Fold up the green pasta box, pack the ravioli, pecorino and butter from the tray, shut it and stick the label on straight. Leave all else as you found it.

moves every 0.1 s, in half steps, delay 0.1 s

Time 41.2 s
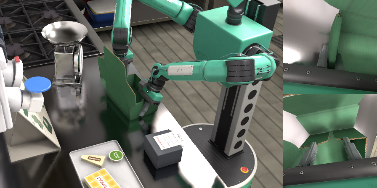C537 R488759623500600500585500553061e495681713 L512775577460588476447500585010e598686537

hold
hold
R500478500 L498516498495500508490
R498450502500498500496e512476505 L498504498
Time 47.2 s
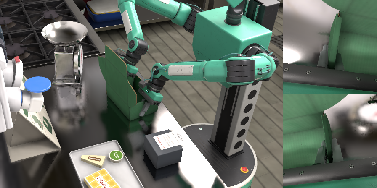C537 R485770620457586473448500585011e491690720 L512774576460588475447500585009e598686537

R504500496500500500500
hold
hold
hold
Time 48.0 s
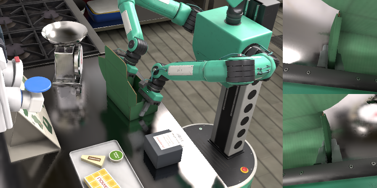C537 R484770620457587474447500585008e491690720 L512774576460588475447500585009e598686536

R506538497
R504538496500500498509
R504536496500500498500
R502534496498500502509
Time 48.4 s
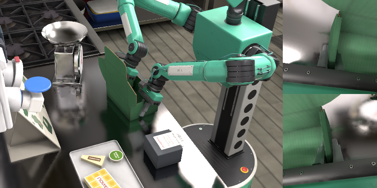C537 R485774620458587474448500585012e490692719 L512775576461589475447500585009e598686536

R500534496498500502500
R500534496
hold
hold
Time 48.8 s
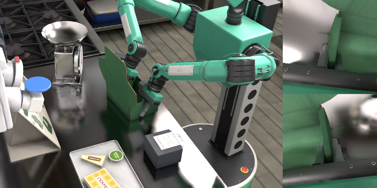C537 R485775620459588475447500585012e490692719 L512775576461589475447500585009e598686537

hold
R498534496
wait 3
R498518496495500506490
R498504496
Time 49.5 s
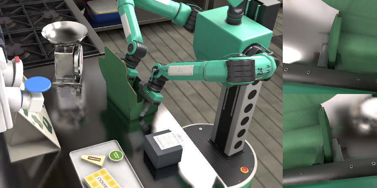C537 R485775620460588475447500585012e490692719 L512775576461589475447500585009e598686537

R499500494495500508500
R501502492495500508495
R501510492
R501520494
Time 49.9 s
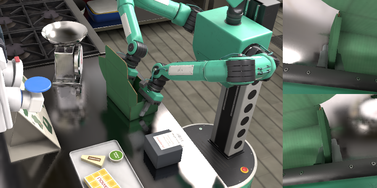C537 R485774620459588475447500585009e490692719 L512774576460588475447500585009e598686536

R501526494
R501530494
Re497508486
hold
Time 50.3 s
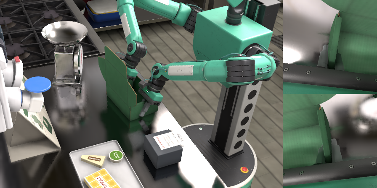C537 R485775620460588475447500585009e490693719 L512775576461589475447500585009e598686536

hold
R501530494495502508509
hold
hold
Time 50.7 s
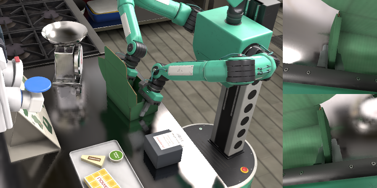C537 R485775620460588475447500585010e490691718 L512775576461589475447500585009e598686536

R501530494495500506509
hold
hold
hold
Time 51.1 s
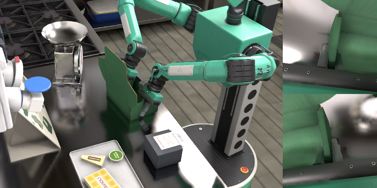C537 R485775620460588475447500585010e490692718 L512775576461589475447500585009e598686536

hold
hold
hold
hold
hold
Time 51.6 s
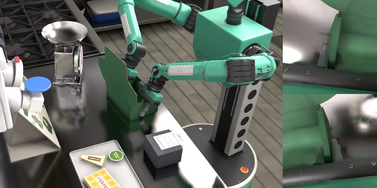C537 R485775620460588475447500585010e490692718 L512775576461589475447500585009e598686536

hold
hold
hold
hold
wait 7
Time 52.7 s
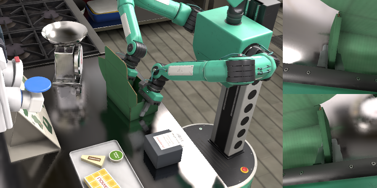C537 R485775620460588475447500585010e490692718 L512775576461589475447500585009e598686536

hold
hold
hold
hold
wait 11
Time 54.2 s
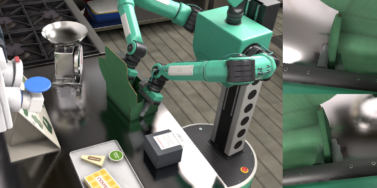C537 R485775620460588475447500585010e490692718 L512775576461589475447500585009e598686536

hold
hold
R500528496
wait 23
R496512496495500508490 L494500499
R495498492 L495498494
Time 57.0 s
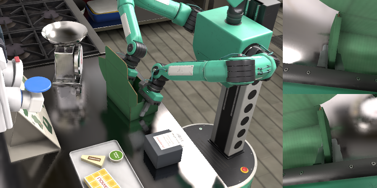C537 R485775620460588475447500585010e490692718 L512775576461589475447500585009e598686536

R492494477495502508500 L486498475495504508500
R493496461496508504500 L482500456497508506500
R497496446498512502500 L477502438498512504500
R497496438498514502500 L474502427498514502500e522516478
